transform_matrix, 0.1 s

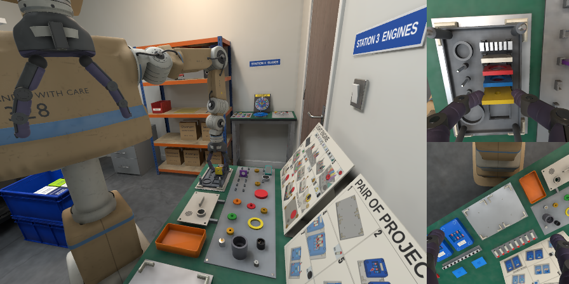R 284 10 1228, 0 0 -100, 0 100 0, 126, tips 0 -74 146, 0 74 147. L 32 525 838, 0 0 -100, 85 53 0, 31, tips 0 24 146, 0 -23 146. Base. Camera 674 -28 1287, -72 60 -34, 66 75 -7
right matrix: -1.000 0.000 -0.002 0.284 0.000 1.000 -0.002 0.010 0.002 -0.002 -1.000 1.228; gripper: 0.126; thumb: 0.000 -0.074 0.146; index: 0.000 0.074 0.147
left matrix: -0.534 0.846 0.003 0.032 0.846 0.534 0.004 0.525 0.002 0.004 -1.000 0.838; gripper: 0.031; thumb: 0.000 0.024 0.146; index: 0.000 -0.023 0.146
base: 0.000 0.000 0.000

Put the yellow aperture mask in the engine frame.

right matrix: -1.000 0.000 -0.001 0.284 0.000 1.000 -0.003 0.010 0.001 -0.003 -1.000 1.228
left matrix: -0.534 0.845 0.003 0.033 0.845 0.534 0.004 0.526 0.002 0.005 -1.000 0.836; gripper: 0.016; thumb: 0.000 0.012 0.142; index: 0.000 -0.006 0.140
